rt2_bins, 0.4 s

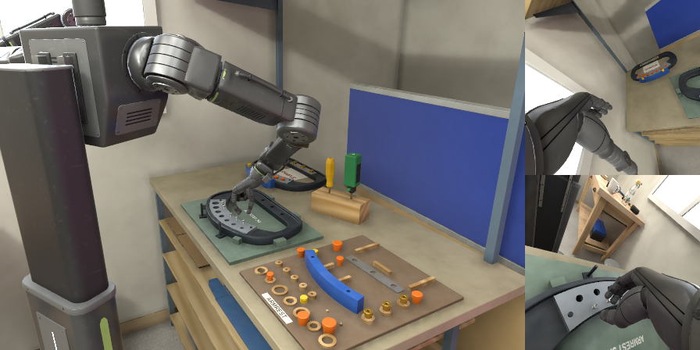R 418 -114 79, -3 -2 -100, -38 92 -1, 17, tips 12 24 105, 20 54 106, 6 53 105, -8 34 55, -18 33 50. L 383 402 488, 0 0 -100, -100 0 0, 81, tips 13 10 103, 18 -89 104, 3 -90 105, -11 -90 102, -24 -88 86. Base. Camera -530 -805 609, 79 52 -33, 54 -84 -2

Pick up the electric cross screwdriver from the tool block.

0 128 128 131 128 128 128 201 128 128 128 128 128 128 128 128 128 128 128 128 128 128 128 128 128 128 128 128 128 0 128 128 128 128 128 128 128 128 128 128 128 128 128 128 128 128 128 128
